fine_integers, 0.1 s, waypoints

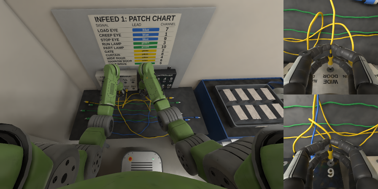R 566 -26 87, 0 0 -100, -4 100 0, 0, tips 19 -8 144, 18 5 143, -18 10 145, -18 -12 145. L 556 176 85, 0 0 -100, -3 100 0, 0, tips 19 7 144, 18 -6 143, -18 -11 145, -18 11 145. Base. Head 0 57. Camera 104 1 793, 54 0 -84, 0 -100 0
56558,-2625,8686,596,-31362,43,0,1856,-784,14442,1842,536,14331,-1842,1025,14457,-1842,-1226,14459,55647,17628,8537,418,-31394,-73,0,1888,683,14391,1842,-589,14341,-1842,-1127,14453,-1842,1122,14458,0,0,0,1,10001

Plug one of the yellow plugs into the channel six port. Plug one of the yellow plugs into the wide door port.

57358,-2565,8607,590,-31394,-97,0,1840,1676,12914,1842,-2746,12036,-1842,-2673,12035,-1842,2470,12038,56436,17685,8623,625,-31415,-69,0,1871,-1639,12943,1842,2659,11925,-1842,2636,12015,-1842,-2591,12018,-42,-1,1,-29,9982
